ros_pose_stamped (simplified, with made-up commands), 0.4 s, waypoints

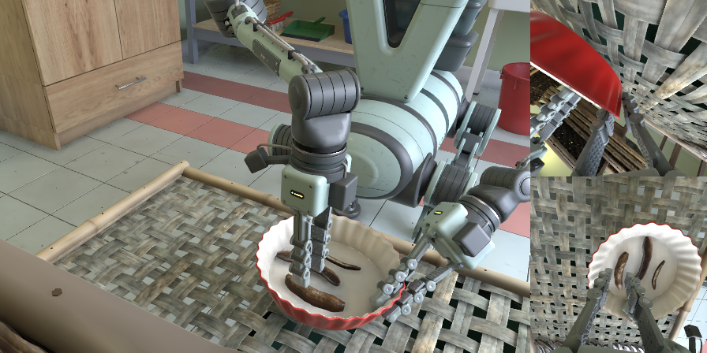R 622 67 472, 0 0 -100, -99 10 0, 26. L 583 174 424, 76 -40 -52, -8 72 -69, 14. Camera 1060 247 896, -74 -43 -52, -51 86 2
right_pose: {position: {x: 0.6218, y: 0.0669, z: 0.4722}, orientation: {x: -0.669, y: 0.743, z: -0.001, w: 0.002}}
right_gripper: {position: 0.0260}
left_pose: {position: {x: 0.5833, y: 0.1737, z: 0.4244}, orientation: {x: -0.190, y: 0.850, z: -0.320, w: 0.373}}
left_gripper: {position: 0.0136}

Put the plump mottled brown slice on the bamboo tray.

right_pose: {position: {x: 0.6100, y: 0.0696, z: 0.4561}, orientation: {x: -0.667, y: 0.733, z: -0.121, w: 0.057}}
left_pose: {position: {x: 0.5826, y: 0.1736, z: 0.4266}, orientation: {x: -0.195, y: 0.844, z: -0.334, w: 0.371}}
left_gripper: {position: 0.0000}
